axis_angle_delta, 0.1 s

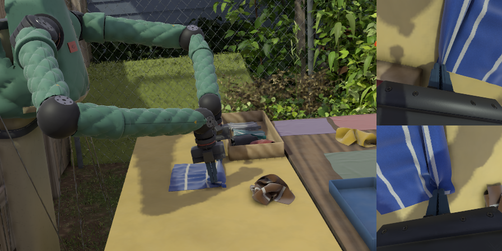R 686 -408 29, 13 0 -99, 99 -1 13, 2. L 707 -189 28, 10 0 -100, -100 1 -10, 3. Base. Camera 717 -2038 679, -6 96 -27, 100 4 -8

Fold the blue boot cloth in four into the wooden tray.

right position: -0.1 -0.1 1.5; rotation: -0.01 -1.00 0.00 7.7; gripper: 0.0
left position: -0.1 0.0 1.1; rotation: 0.01 -1.00 0.00 6.2; gripper: 0.6
base: 0.0 0.0 0.0
